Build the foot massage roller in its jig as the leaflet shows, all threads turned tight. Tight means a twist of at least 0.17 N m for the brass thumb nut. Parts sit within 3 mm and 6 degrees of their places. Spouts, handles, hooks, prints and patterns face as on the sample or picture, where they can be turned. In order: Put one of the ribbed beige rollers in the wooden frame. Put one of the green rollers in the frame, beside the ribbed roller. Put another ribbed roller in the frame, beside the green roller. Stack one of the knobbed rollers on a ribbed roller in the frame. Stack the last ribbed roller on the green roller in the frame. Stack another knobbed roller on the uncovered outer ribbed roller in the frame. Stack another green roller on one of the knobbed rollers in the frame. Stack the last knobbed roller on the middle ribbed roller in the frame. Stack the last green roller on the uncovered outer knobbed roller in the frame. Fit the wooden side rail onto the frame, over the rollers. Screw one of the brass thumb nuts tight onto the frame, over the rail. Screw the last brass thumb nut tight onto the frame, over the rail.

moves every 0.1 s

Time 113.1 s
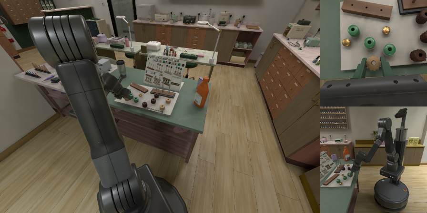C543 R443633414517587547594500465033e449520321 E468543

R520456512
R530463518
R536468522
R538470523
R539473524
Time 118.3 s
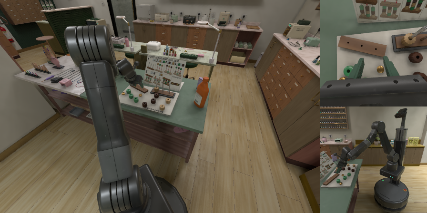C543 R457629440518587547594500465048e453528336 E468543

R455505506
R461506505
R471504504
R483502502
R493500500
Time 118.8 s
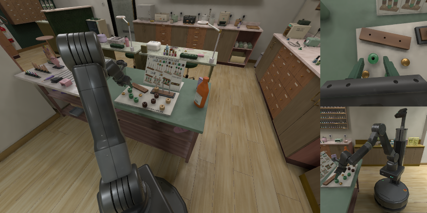C543 R439631443518587547594500465048e444532339 E468543

hold
hold
R505500510500506500500
R510499520500512500500
R512500524500514500500
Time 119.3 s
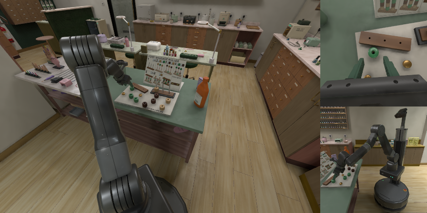C543 R440631448522587545590500457048e443535343 E468543

R510499521500512500500
R506499512500507500500
hold
hold
hold
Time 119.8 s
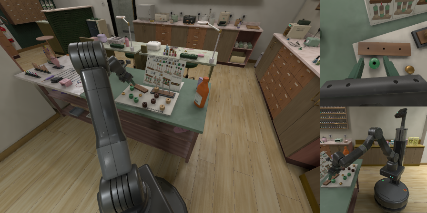C543 R443631454526587542585500447048e443540348 E468543

R499510499
R499521499
R500525499
R500521499
R500513499
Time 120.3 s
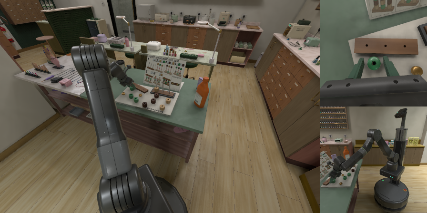C543 R443641453527587542585500447048e441544351 E468543

hold
hold
R500499499501500500460
R500499499500500500460
R500499499500500500460
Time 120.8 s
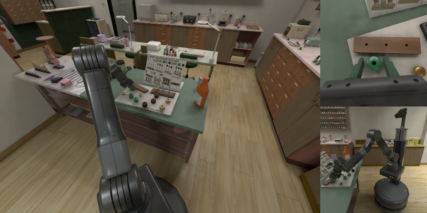C543 R443642453526587542585500447048e441544351 E468543

hold
hold
R500499499500500500490
R500499499500500500490
R500499499500500500490
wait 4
R501487499
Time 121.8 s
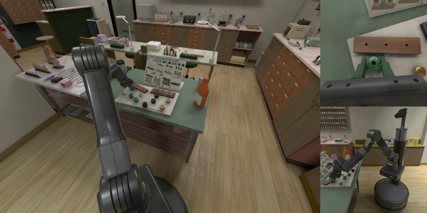C543 R443642453526587542585500447034e441544351 E468543

R503475497500499500500
R512466490500498500500
R523464482500497500500
R533469475500496500500
R539477471500496500500
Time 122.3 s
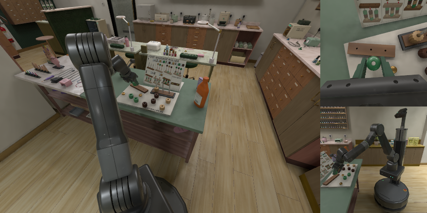C543 R455626445524587544587500451034e448533341 E468543

R542480471500497499500
R542480472500497499500
R544480476500496500500
R546480482500496500500
R548481491500496500500
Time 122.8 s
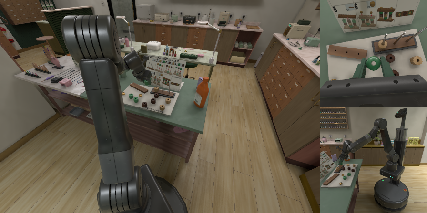C543 R476616434521587545590500457034e461521327 E468543

R549481500500496500500
R549482509500496500500
R546484515500496499500
R536488516500497499500
R524492513500498500500
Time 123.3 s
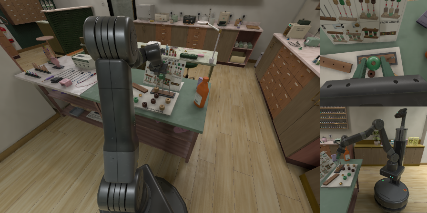C543 R502608440518587546593500464034e471522329 E468543

R512495507
hold
R500499499501500499500
hold
hold
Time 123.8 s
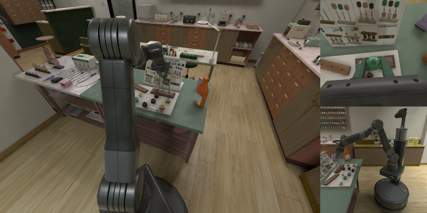C543 R504608441518586547594500465034e472523330 E468543

R499505498
R499514498
R499522499
R500527499
R500529498
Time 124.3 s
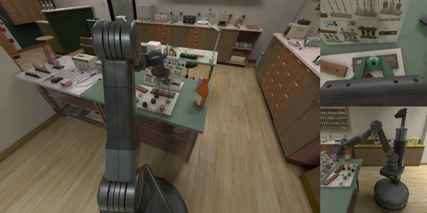C543 R504618441518587547594500465034e472525334 E468543

R500529498
R500529499
R499529499
R499526499
R500523498
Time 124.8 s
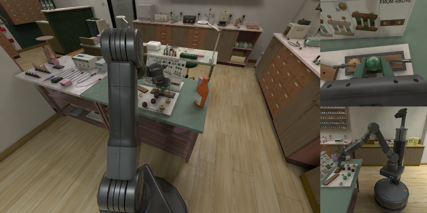C543 R504635441518587547594500465034e473530341 E468543

R500517499
R500511499
R499504499
hold
hold
R500501499499500500510
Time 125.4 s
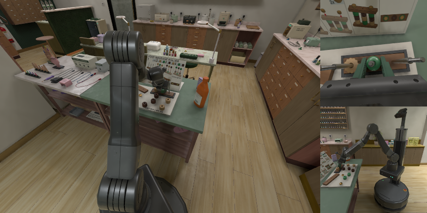C543 R504639441518586547594500465034e473532343 E468543

R500501499500500500507
hold
hold
R498494496
R497487491
